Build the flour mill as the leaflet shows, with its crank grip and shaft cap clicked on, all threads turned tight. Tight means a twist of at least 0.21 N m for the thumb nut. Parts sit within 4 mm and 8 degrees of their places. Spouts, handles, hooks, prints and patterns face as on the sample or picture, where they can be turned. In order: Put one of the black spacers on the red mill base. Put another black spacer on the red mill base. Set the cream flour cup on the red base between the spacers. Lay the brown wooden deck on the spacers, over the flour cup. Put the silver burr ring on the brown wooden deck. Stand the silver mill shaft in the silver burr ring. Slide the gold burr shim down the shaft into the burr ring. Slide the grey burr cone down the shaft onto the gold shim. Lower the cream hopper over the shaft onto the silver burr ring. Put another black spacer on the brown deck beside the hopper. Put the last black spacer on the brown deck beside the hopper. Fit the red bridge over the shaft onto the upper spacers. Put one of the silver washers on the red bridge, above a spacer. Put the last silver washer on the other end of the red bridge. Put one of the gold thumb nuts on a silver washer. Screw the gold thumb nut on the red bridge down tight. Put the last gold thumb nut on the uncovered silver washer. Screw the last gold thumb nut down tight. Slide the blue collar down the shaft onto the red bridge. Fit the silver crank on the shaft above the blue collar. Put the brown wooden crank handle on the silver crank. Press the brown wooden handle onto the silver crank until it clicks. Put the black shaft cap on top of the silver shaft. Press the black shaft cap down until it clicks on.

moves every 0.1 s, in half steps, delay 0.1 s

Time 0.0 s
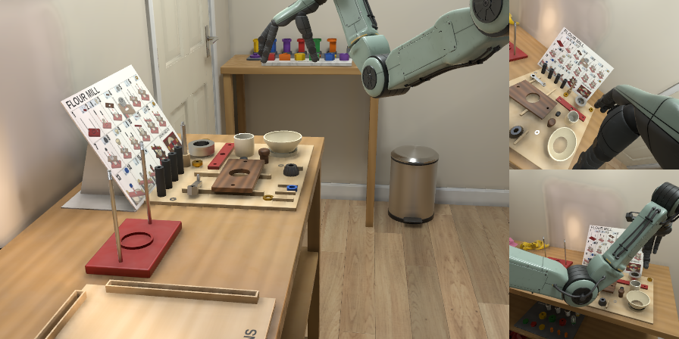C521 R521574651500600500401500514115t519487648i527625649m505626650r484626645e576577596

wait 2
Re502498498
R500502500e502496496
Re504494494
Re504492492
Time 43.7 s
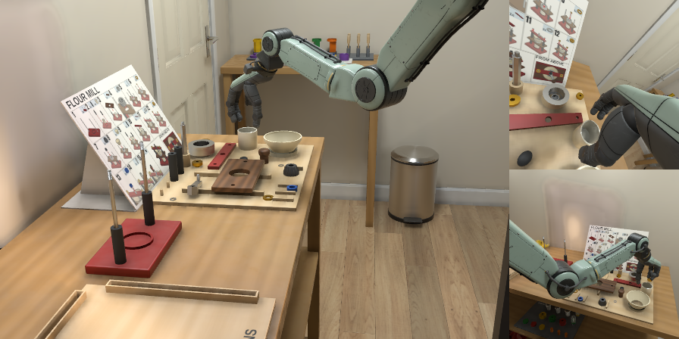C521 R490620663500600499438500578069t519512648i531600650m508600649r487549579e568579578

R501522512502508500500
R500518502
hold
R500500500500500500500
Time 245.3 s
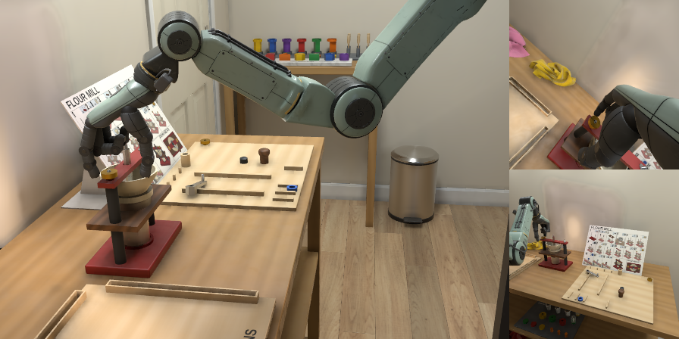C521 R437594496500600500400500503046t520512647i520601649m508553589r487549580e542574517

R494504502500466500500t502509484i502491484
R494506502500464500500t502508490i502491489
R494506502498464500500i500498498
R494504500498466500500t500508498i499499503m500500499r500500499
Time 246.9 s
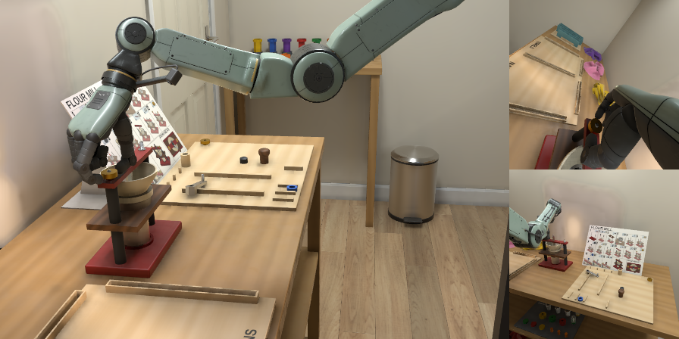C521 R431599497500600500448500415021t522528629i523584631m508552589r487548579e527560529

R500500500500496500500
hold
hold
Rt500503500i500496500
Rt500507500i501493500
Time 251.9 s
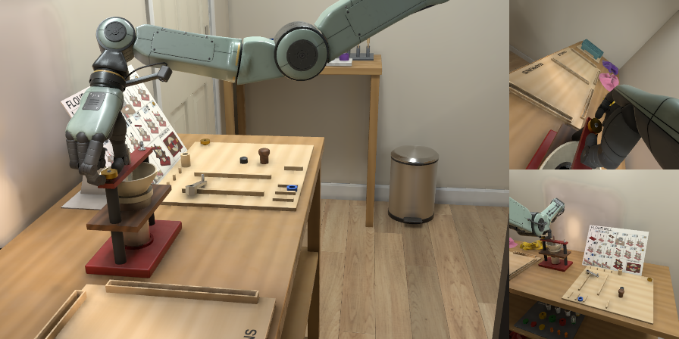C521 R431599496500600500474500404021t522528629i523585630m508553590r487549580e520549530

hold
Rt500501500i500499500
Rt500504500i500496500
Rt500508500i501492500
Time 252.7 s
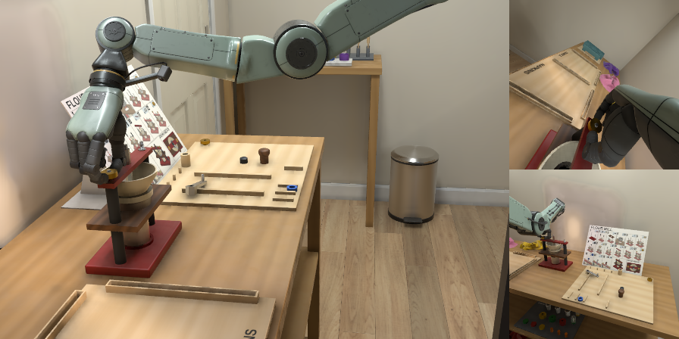C521 R431599497500600499474499403013t522533629i523578630m508553590r487549580e520549530

Rt502520491i503482490
Ri503483492m500500496r500500496
R500498500500508500500t502521491i504481491m500500496r500500497
R500498500502518500500m500500496r500500497
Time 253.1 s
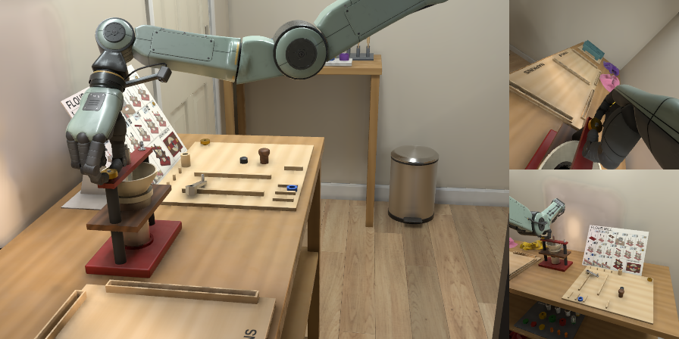C521 R431599497500600499473499404009t523536627i524576629m508552584r487549575e520549530

R502498500502528500500i503480491m500500496r500501497
R502498500500538500500m500500496r500501497
R502500500500544500500
R504500500500546500500t505521490m500501497r500501497
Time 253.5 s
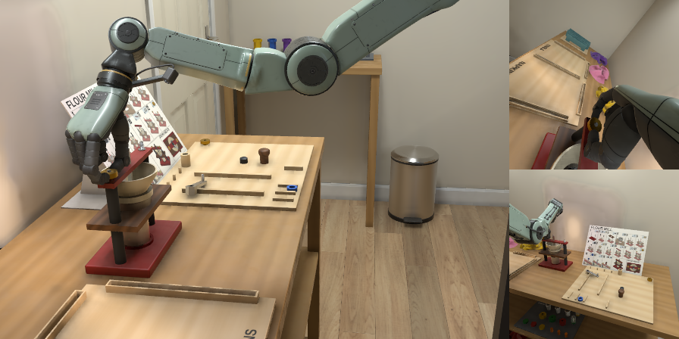C521 R431599497500600500450500413008t520536628i530575630m508552579r487550571e525556529

R502500500500546500500
R502500500500546500500
R502500500500546500500i497481489m500501499r500501499
R500500500502546500500
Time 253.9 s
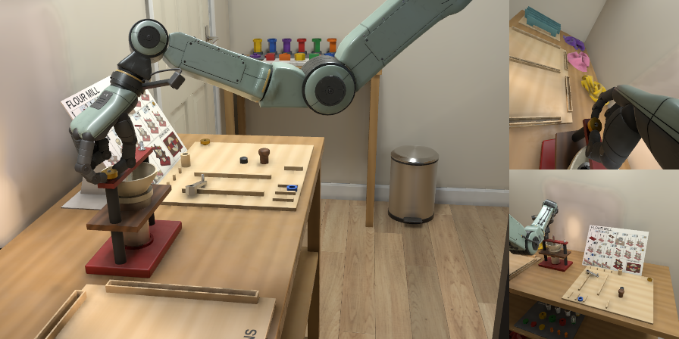C521 R431599497500600499424499435008t519537628i531575630m508553577r487551568e532566527

R500500500502546500500t509520490
R500500500502546500500
R500500500500546500500
R500500500500546500500i500481490
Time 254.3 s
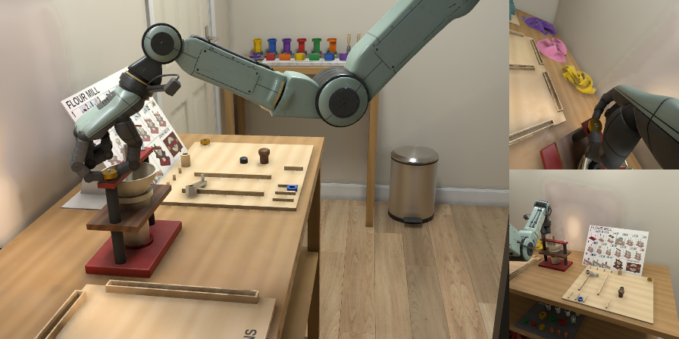C521 R431599497500600500406500465009t520536628i528575630m508554576r487551568e538571524

R500500500502538500500
R500500500502528500500
R500500500500518500500
Rt509521490
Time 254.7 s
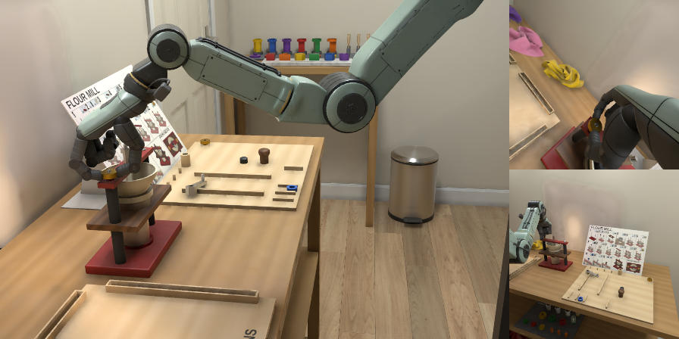C521 R432599497500600499401500489009t520536628i527575630m508554576r487551568e540572520

R500500500502502500500
hold
Rt508518492i500482491
Rt504508497i500493497
Rt500499500i501500500
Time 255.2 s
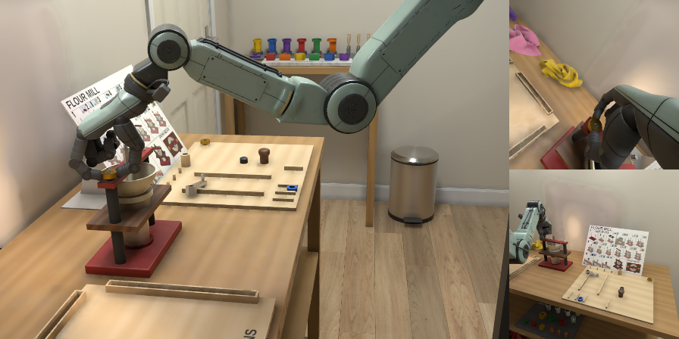C521 R432599497500600500400500490009t520536628i527575630m508554576r487551568e540573520

Ri501500500
Ri500500499
Rt501499500
R500500500t501498500i500502500
Rt502493500i499506500m500499503r500499502
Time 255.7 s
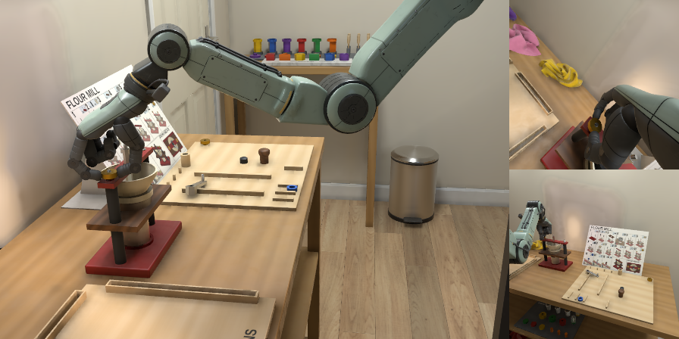C521 R432599497500600500400500491012t519534629i528577630m508554576r487551568e540573520

Rt502492501i497508500m500499507r500498506
Rt502495500i497506500m500500507r500497508
Rt501500500i496502501m500500507r500498508
R500500500500488500500m500500506
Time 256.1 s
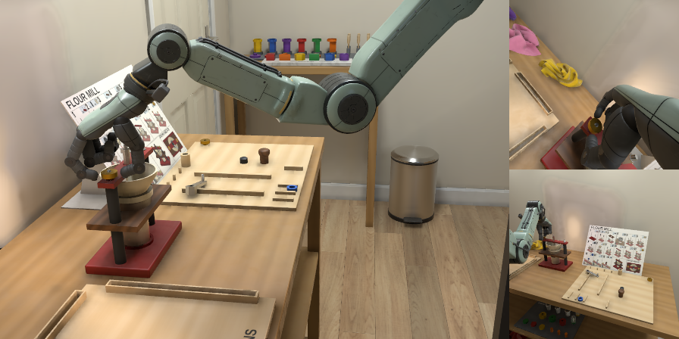C521 R432599497500600500400500491023t521527629i525585630m508553582r487549574e540573520

R500500500500472500500i499499500m500499505r500500503
R498500500500452500500
R498500500500438500500r500500501
R498500500498430500500m500500501
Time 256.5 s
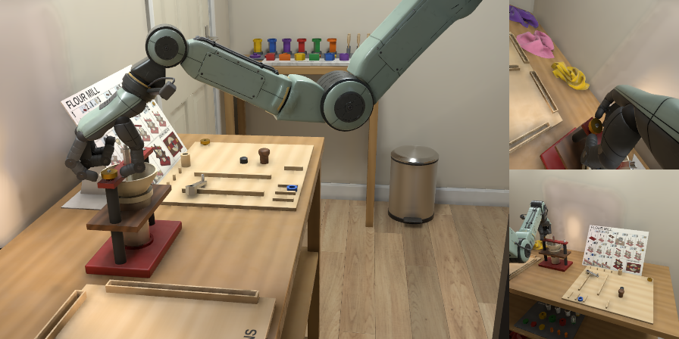C521 R431599497500600501405500470021t522528629i523585630m508552589r487548579e539572522

R498500500498428498500
R498498500500438500500
R500498500498452500500
R502498500498472500500
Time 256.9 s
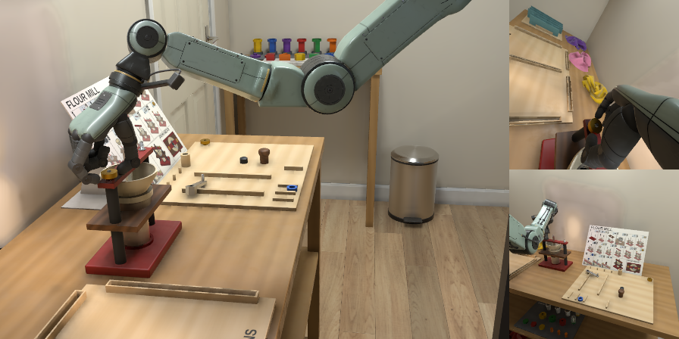C521 R431599497500600501431500427021t522528629i523585630m508552590r487548579e531564527

R500498500
hold
hold
Rt501502500i500498500
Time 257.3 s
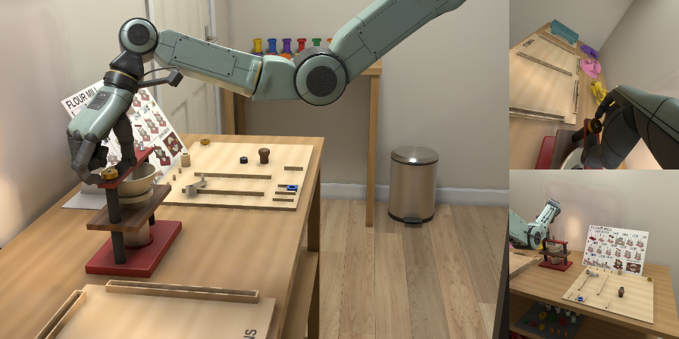C521 R431599497499600500441500419021t522528629i523585630m508552590r487548579e529561528

Rt500506500i500494500
Rt500509500i500491500
Rt500510500i501490500
Rt500500499i500498499m500500499
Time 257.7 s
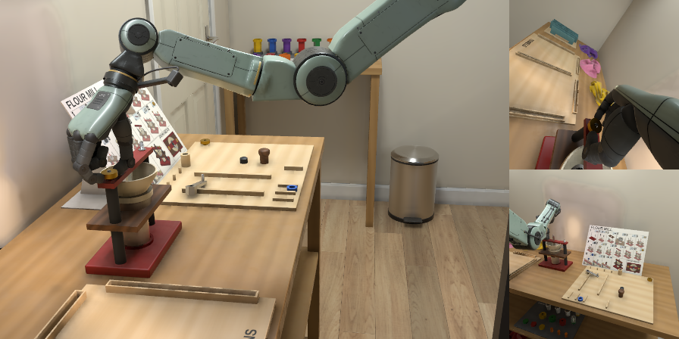C521 R431599497499600500441500419012t522534629i523578631m508552590r487548579e529561528

Rt502508495i502492495m500500497r500501497
Rt502512493i502488492m500500496r500500496
Rt501508496i501493496m500500496
R502498500500502500500t501510497i502491497m500500496r500500497
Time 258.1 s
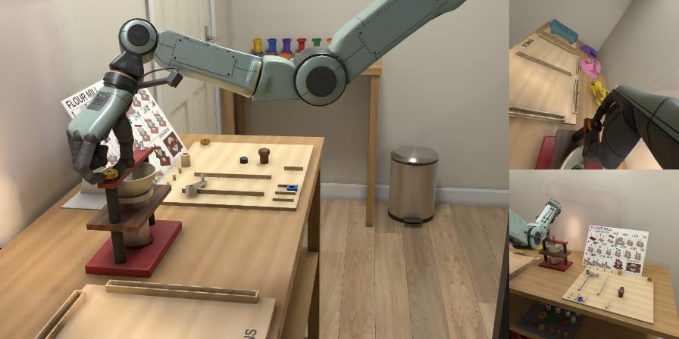C521 R431599497500600500441500419010t522535628i524576629m508552586r487549576e529561529

R502496500500510500500t501512496i502489496m500500496r500500497
R500498500500520500500t501514495i502487495m500500496r500500497
R500498500500530500500t502509497i501491497m500500496r500501497
R502498500500538500500t503511496i502490496m500500496r500501497
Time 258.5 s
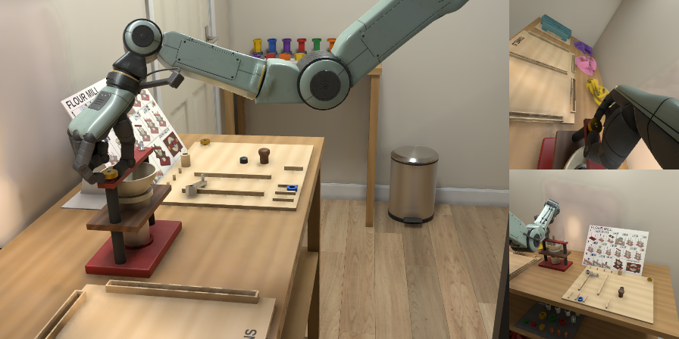C521 R431599497500600500433500426010t520535628i524576630m508552581r487548572e530563528

R500500502500542500500t504514494i502487494m500500497r500501497
R500500502500544500500t505516493i502485493m500501497r500501497
R500500502502544500500t506518491i502483491
R500498502502540500500t507521490i503481490m500501499r500502498
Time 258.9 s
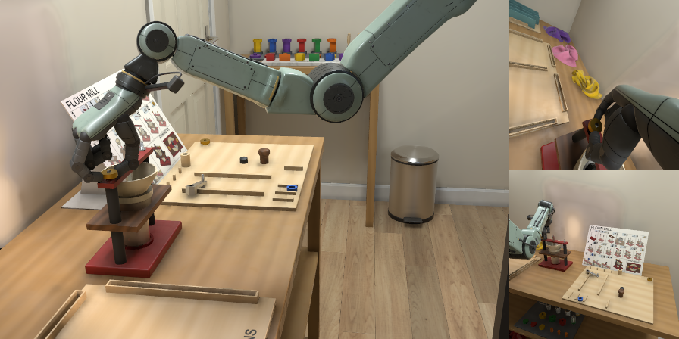C521 R431599497500600500413500450010t518535628i524577630m508553577r487550569e536569525

R502498502500532500500t508522489i504480489
R504498496500522500500t507521490i504481490
R504498494t507522489i504480490
hold
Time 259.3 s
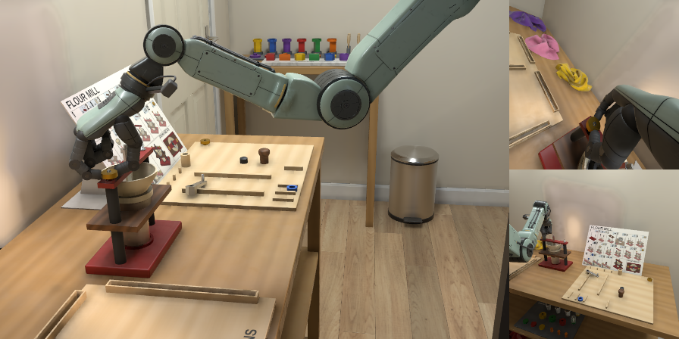C521 R431599498500600500405500470009t519537628i526575629m508554576r487552567e539571523

hold
R504498494t505515494i501486494
R502498496t502504499i501496499
R502500498t501500500i501500500
R502500500t501499499
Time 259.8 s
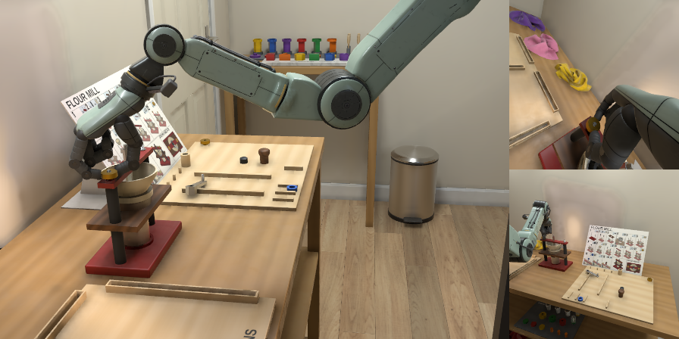C521 R431599498500600500405500470010t518536629i524576630m508554576r487552567e539571523

R500500500t501499499i501500499
R500502500t501499499
R500500500t501496500i500503499
R500500502t502492501i498508500m500499505r500498504
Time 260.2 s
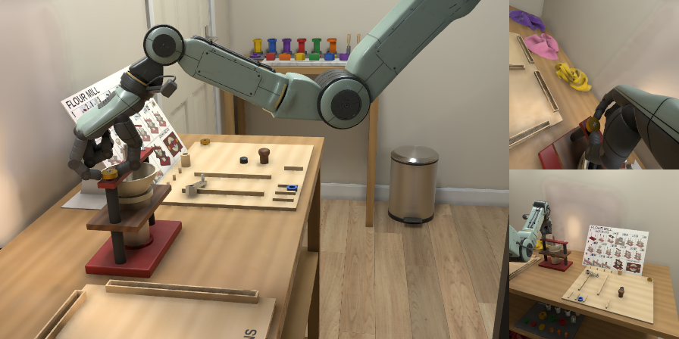C521 R431599498500600500405500470012t518534628i526577629m508554576r487552567e538571523

Rt503490502i497510501m500498508r500497507
Rt503495500i498506501m500498509r500497508
Rt502500499m500500507r500499507
Rm500501505r500500505
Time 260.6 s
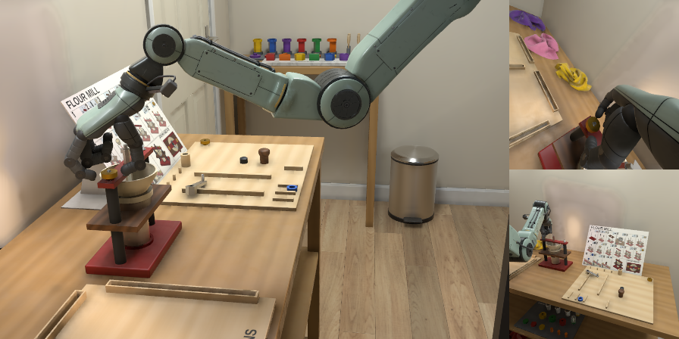C521 R431599499500600500405500470025t522525629i523586630m508551585r487548575e538571523

Rr500500503
Rr500500502
Ri499500500m500500501
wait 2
R504498494
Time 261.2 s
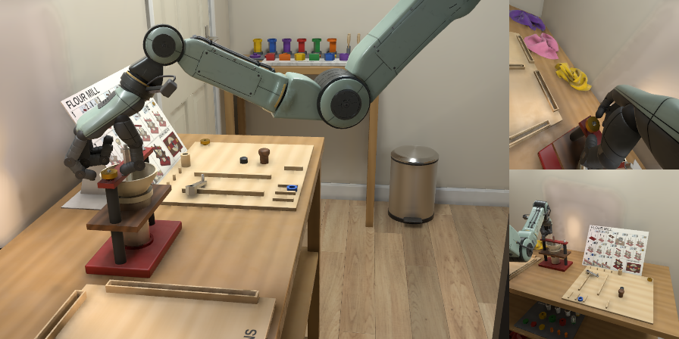C521 R431599499500600500405500470024t522527628i522586630m508552589r487548579e538571523

R505498490
hold
hold
R500500500
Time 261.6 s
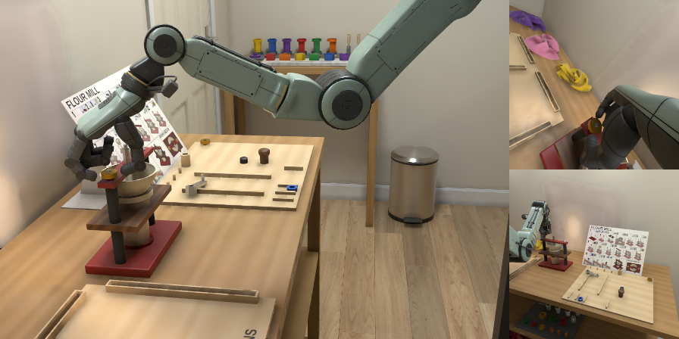C521 R431599497500600500405500470024t522527628i522586630m508552589r487548579e539571522

hold
Rt500501500i500498500
Rt500505500i500495500
Rt500508500i501492500
Rt500511500i501490500
Ri500495500
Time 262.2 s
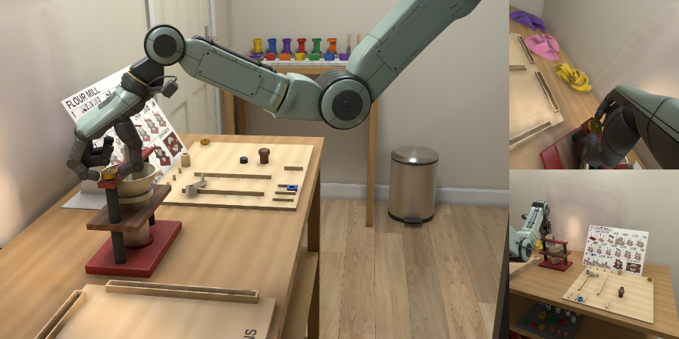C521 R431599497500600500405500470014t522533629i523580630m508552589r487548579e539571522

Rt500494500i500500501
Rt501502497i502493496m500500498r500500499
Rt501512494i503484492m500500496r500500496
R500500500500502500500t502520491i504479488
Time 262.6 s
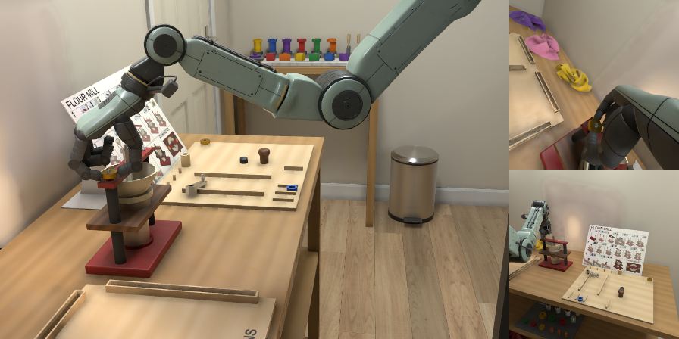C521 R431599497500600500405500470012t523533628i524576630m508552588r487549579e539571522

R502498500500510500500i504481490m500500496r500500496
R502498500500518500500t502521491i504479489m500500496r500500497
R502498500500526500500m500500496r500500497
R502498498500534500500i499478489m500500496r500501497
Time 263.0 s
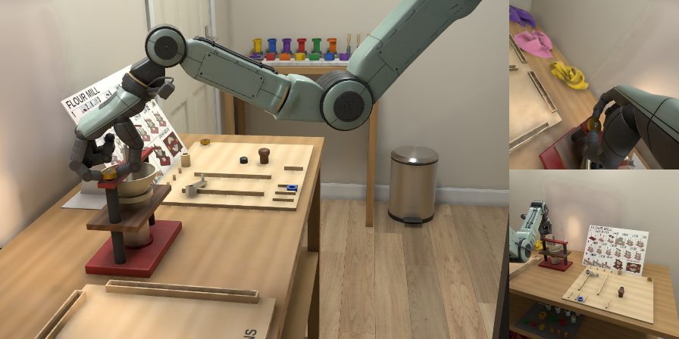C521 R431599498500600500402500480009t523535628i528575630m508552583r487549574e539572522

R502498498500538500500m500500496r500501497
R502500500500538500500
R502500500502530500500t507520490m500501497r500501497
R502500500502522500500
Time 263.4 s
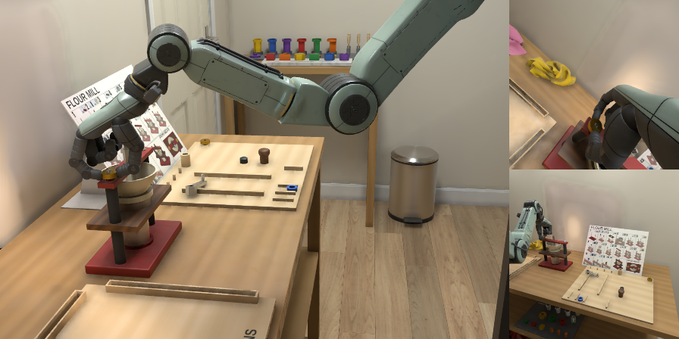C521 R432599497500600499400500507008t518536628i528575630m508552578r487550570e541573518

R500500502500512500500t509518491i500480489m500501498r500501498
hold
hold
R500500502500508500500t510517492i500481490r500501499
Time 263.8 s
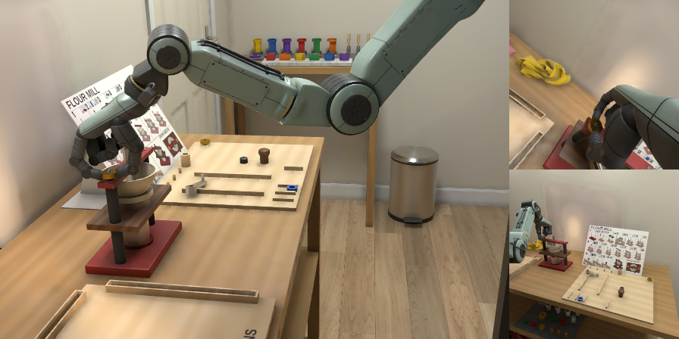C521 R432599497500600500401500514009t517536628i527575630m508554576r487551568e541572516

R500500502500514500500
R502500500502518500500
R502500500502524500500
R502500502500526500500
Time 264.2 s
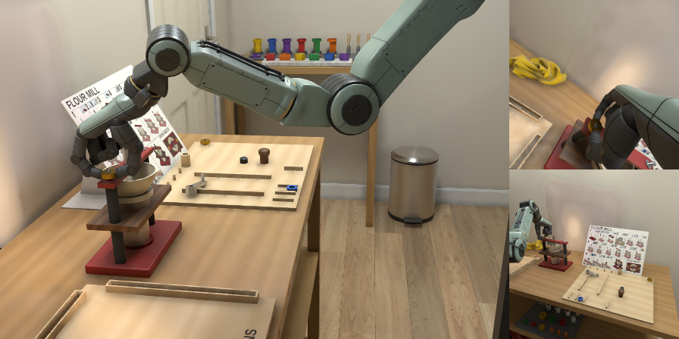C521 R432599497500600500403500523009t518536628i525575630m508554576r487552567e541572515

R502500502500526500500
R502500500500526500500
R502500500500526500500t511518491i502481490
R502500500500522500500
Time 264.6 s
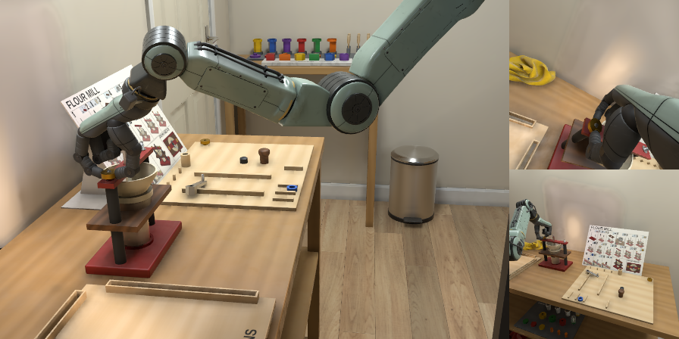C521 R432599497499600500409500541009t518536628i525575630m508554576r487552567e540571512

R502500500500516500500
hold
hold
R502498502502498500500t509514494i503485493
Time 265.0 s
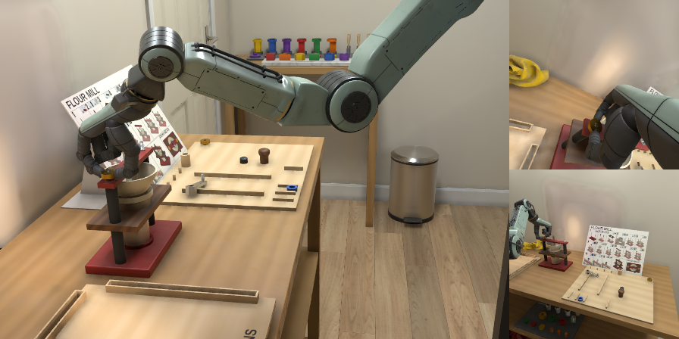C521 R432599497499600500412500548010t518536628i524575630m508554576r487552567e539569511

R502498502502494500500t503505498i501494498
Rt499500500i500499500
Rt499499500i499500500
hold
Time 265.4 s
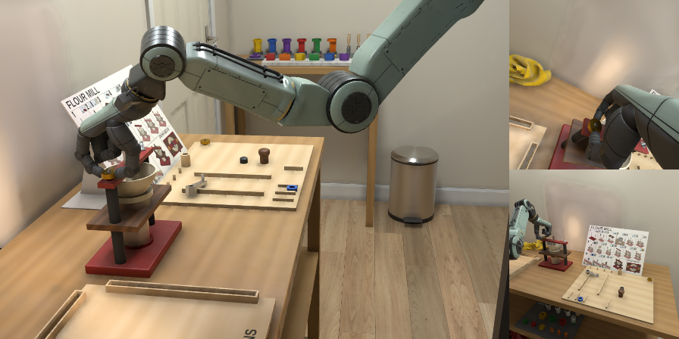C521 R432599497499600500410499544011t517535629i524577631m508554576r487552567e539570511

Rt501499499i500500499
Rt501497499i500502499
Rt502492501i499507499m500499504r500499504
R500498500t504490501i499510499m500498508r500499506
Rt503495500i499507500m500498509r500499506
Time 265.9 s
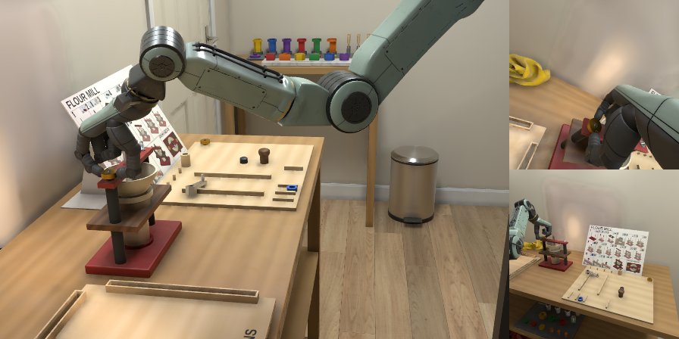C521 R432599498500600501411499545017t518531628i523581630m508553577r487551568e539570511

Rt503500499i500502500m500500508r500499506
Rt501502500m500501505r500499506
R500492500m500501503r500498505
R500476500m500500502
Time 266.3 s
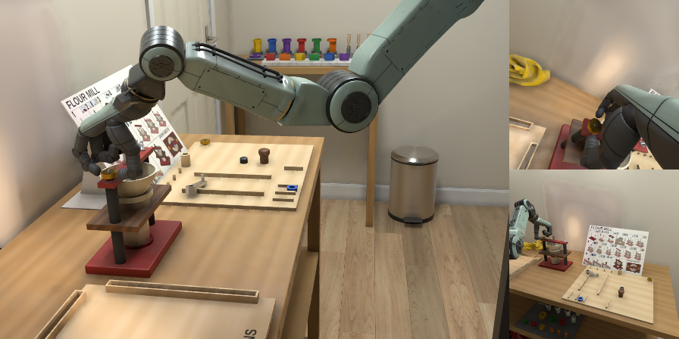C521 R432599497500600501411499545024t522526628i522587630m508552587r487550577e539570511

R503456510
R506438532
R508442560498504498500
R511468585498506498500
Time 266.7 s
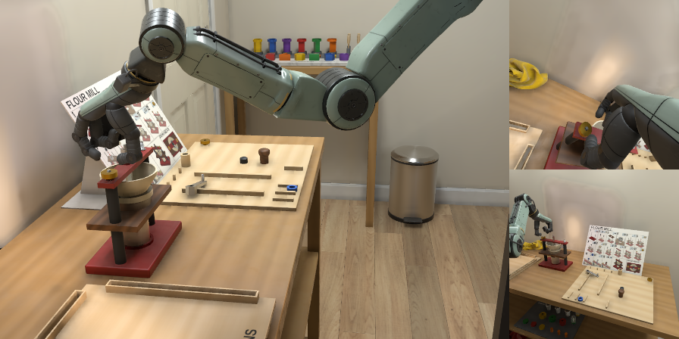C521 R433590500499600501411499545024t522527629i523587630m508552589r487548579e538568512

R514490603500506500500
R514498605500508500500
R514498605500508498500
R514496605502508498500
